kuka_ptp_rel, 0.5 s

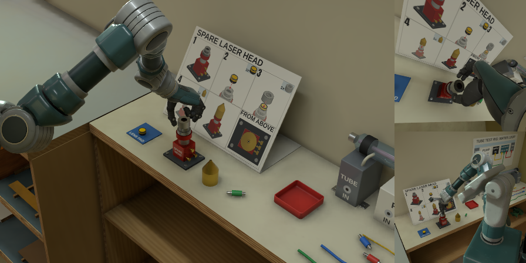R joints -35 139 -3 111 65 -39 117, 515 -404 138, 2 1 -100, 67 -75 0, 44, tips 15 17 124, 24 76 125, 6 76 125, -10 41 66, -22 39 59. Torso joints 729. Base. Camera -966 -790 1222, 78 18 -59, 24 -97 1

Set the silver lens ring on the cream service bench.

PTP_REL {A1 4.45, A2 -11.89, A3 1.51, A4 1.46, A5 -8.21, A6 2.36, A7 -18.19}
GRIP(14.8)
SET_thumb({thumb_x 0.9, thumb_y 20.2, thumb_z -3.7})
SET_index({index_x -1.2, index_y -11.4, index_z -1.6})
SET_middle({middle_x 0.0, middle_y -11.5, middle_z -2.0})
SET_ring({ring_x 0.0, ring_y 0.0, ring_z -1.6})
